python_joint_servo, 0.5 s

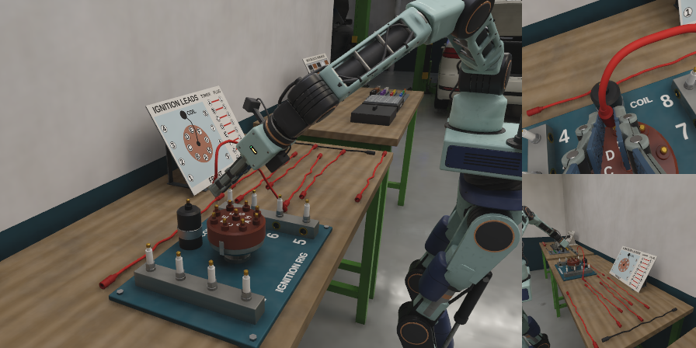R joints -79 60 -29 66 -26 44 89, 508 549 999, 70 -6 -71, -9 -100 0, 14. Torso joints 417. Base. Camera 98 1234 1328, 39 -85 -36, -91 -42 0
arm.servo_j([-1.370, 1.051, -0.499, 1.154, -0.449, 0.772, 1.548])
arm.gripper.move(0.014)
torso.move(0.417)
base.move(0.000, 0.000, 0.000)

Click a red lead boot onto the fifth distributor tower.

arm.servo_j([-1.373, 1.095, -0.506, 1.160, -0.450, 0.735, 1.581])
arm.gripper.move(0.000)
